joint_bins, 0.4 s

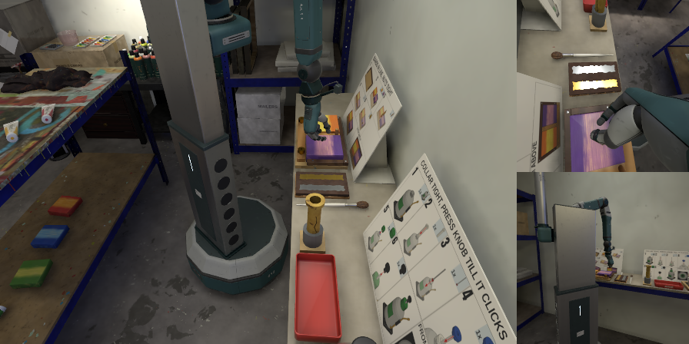R joints 80 59 117 -5 105, 165 -418 123, 62 -16 -77, -78 -2 -63, 4, tips 15 33 124, 16 60 125, 6 44 74. Torso joints 898. Base. Camera -596 -983 735, 48 60 -64, 75 -66 -6

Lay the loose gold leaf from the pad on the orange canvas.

128 128 128 128 128 12 128 128 128 128 128 128 128 128 128 128 168 124 89
